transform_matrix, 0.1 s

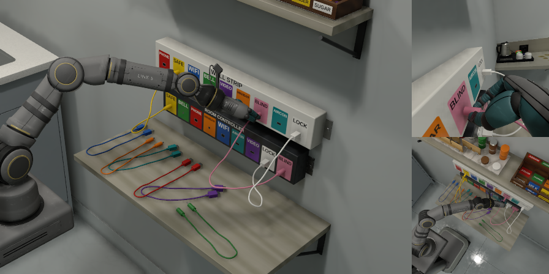R 647 -315 281, 81 -8 -59, -11 -99 -1, 1, tips 12 30 104, 13 49 106, 6 38 53. Base. Camera -461 -1205 1139, 60 58 -55, 71 -70 3
matrix: 0.583 -0.109 0.805 0.647 -0.071 -0.994 -0.083 -0.315 0.809 -0.009 -0.587 0.281; gripper: 0.001; thumb: 0.012 0.030 0.104; index: 0.013 0.049 0.106; middle: 0.006 0.038 0.053
base: 0.000 0.000 0.000

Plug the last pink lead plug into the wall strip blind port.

matrix: 0.581 -0.107 0.807 0.654 -0.071 -0.994 -0.081 -0.314 0.811 -0.011 -0.586 0.280; thumb: 0.017 0.049 0.097; index: 0.017 0.028 0.097
